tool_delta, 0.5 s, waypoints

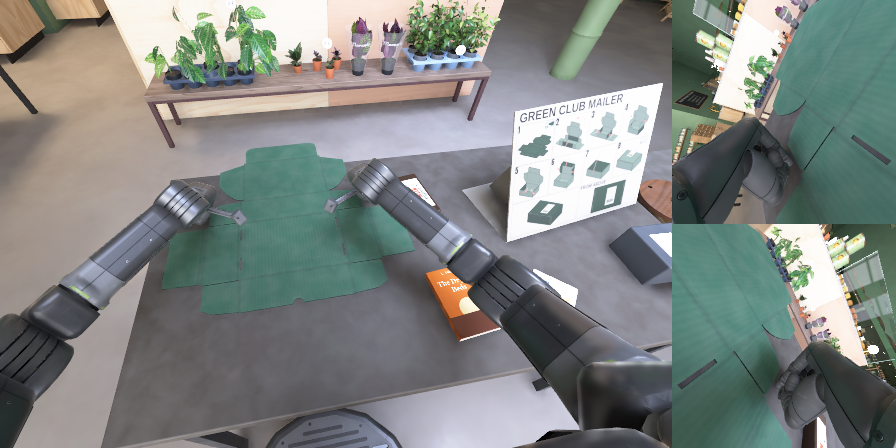R 83 582 581, 30 93 24, -40 -11 91, 0, tips 21 44 80, 17 47 124, 7 43 74, -10 40 66, -22 39 60. L -330 582 505, -36 93 11, -4 10 -99, 0, tips 21 -44 80, 18 -46 124, 6 -44 74, -10 -40 67, -22 -39 60. Base. Head -10 48. Camera 595, 1 77 64, 100 -1 0

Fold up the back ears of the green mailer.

R511502500494536507500i500500501m500500500r500500500l500500500 L510498498506535495500t500499501i500498501m500500501r500500501l500500500 B500500500
